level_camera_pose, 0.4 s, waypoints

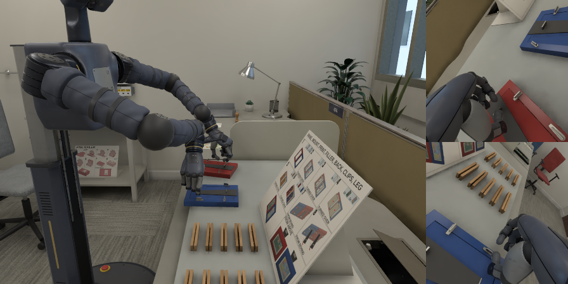R -54 463 932, 0 100 0, -1 0 -100, 6, tips 17 32 106, 18 62 108, 6 43 74, -10 41 66, -21 39 60. L 31 457 1218, 0 100 1, -84 0 54, 7, tips 17 -31 107, 18 -63 108, 6 -43 74, -9 -40 66, -21 -39 59. Base. Camera 541, 0 29 96, 100 1 0
R486616483500600500499500400006t500500500i500500500m500500500r500500500l500500500 L508614554500600501416500554007t500500500i500500500m500500500r500500500l500500500 B500500500

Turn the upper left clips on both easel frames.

Ri500499500l501500499 L501613552500600500448500585007
